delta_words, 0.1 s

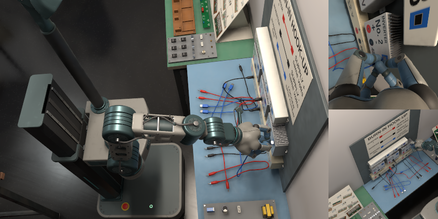R 190 1126 457, 72 69 9, 48 -41 -77, 0, tips 0 -21 155, 2 0 147, 0 -14 133, -17 0 154. Base. Camera 1377, -14 87 48, 99 16 0

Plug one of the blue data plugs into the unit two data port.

R right 2 up 2 away 1 tipright 1t499525485i483500485m500505506r535499473 B500500500
